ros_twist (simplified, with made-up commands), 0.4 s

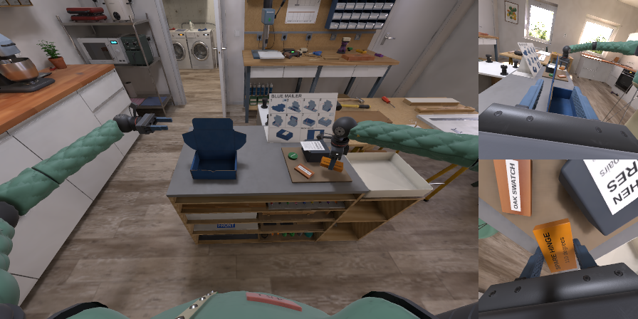R 686 -486 842, -7 -12 -99, 87 -49 0, 55. L 813 323 1008, -4 -100 0, -100 4 0, 56. Base. Camera 144 -2 1428, 71 -2 -71, -3 -100 0

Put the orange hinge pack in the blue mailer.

right_twist: {linear: {x: 0.002, y: 0.019, z: 0.066}, angular: {x: 0.00, y: 0.00, z: 0.09}}
right_gripper: {position: 0.049}
left_twist: {linear: {x: 0.001, y: -0.002, z: 0.000}, angular: {x: 0.00, y: 0.00, z: 0.00}}
left_gripper: {position: 0.056}
cmd_vel: {linear: {x: 0.000, y: 0.000}, angular: {z: 0.000}}
